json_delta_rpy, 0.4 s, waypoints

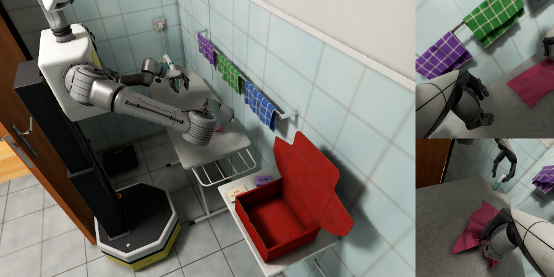R 568 -98 34, -1 8 -100, 1 100 8, 0, tips 18 46 132, 24 60 134, 7 61 134, -11 59 131. L 507 191 140, 21 0 -98, -98 0 -21, 39, tips 14 -23 134, 25 -78 135, 6 -79 135, -11 -79 131. Base. Camera 184 -1079 999, 24 67 -70, 92 -39 -6

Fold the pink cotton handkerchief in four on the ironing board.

{"right": {"position": {"x": -1.7, "y": -29.3, "z": -5.6}, "rotation": {"roll": -0.2, "pitch": 0.2, "yaw": 0.0}, "thumb": {"thumb_x": 1.0, "thumb_y": 13.2, "thumb_z": -5.1}, "index": {"index_x": -1.1, "index_y": -8.4, "index_z": -3.1}, "middle": {"middle_x": -0.1, "middle_y": -2.8, "middle_z": -1.0}, "ring": {"ring_x": 0.0, "ring_y": -1.2, "ring_z": 0.0}}, "left": {"position": {"x": 0.5, "y": 1.3, "z": -0.5}, "rotation": {"roll": -0.4, "pitch": 0.1, "yaw": -0.5}, "thumb": {"thumb_x": 0.4, "thumb_y": -0.3, "thumb_z": 0.3}, "index": {"index_x": 0.0, "index_y": -0.2, "index_z": 0.0}, "middle": {"middle_x": -0.3, "middle_y": 0.9, "middle_z": -0.1}, "ring": {"ring_x": 0.0, "ring_y": -0.1, "ring_z": 0.0}}, "base": {"forward": 0.0, "left": 0.6, "turn_left": 0.0}}
